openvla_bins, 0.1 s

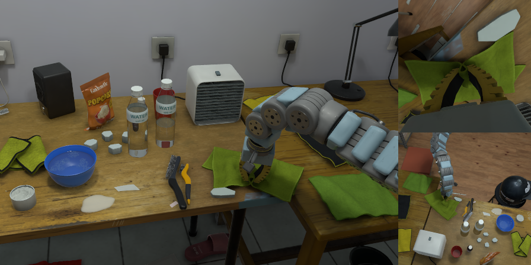R 147 128 1080, -6 72 70, -98 -17 8, 4. Base. Camera 1471, 7 -83 -56

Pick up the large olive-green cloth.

128 123 128 119 134 134 14 128 128 128
